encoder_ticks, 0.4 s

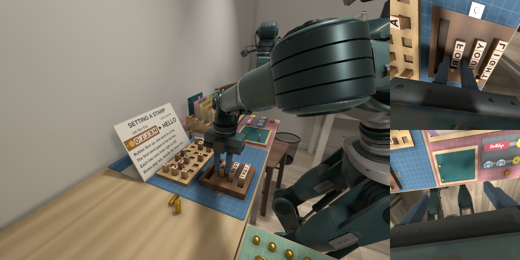R joints 95 39 -76 126 103 -101 88, 331 -118 231, 0 0 -100, 0 -100 0, 110. L joints 96 56 -117 117 -97 68 -34, 391 237 43, 0 -1 -100, -100 10 0, 23. Torso joints 378. Base. Camera 281 717 387, 35 -84 -40, -92 -38 -1
3127,2496,1178,3476,3218,897,3047,110,3138,2680,720,3374,944,2827,1662,23,378,0,0,2048

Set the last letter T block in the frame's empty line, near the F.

3125,2497,1177,3477,3216,898,3048,110,3159,2585,764,3303,1012,2868,1452,23,379,0,0,2048
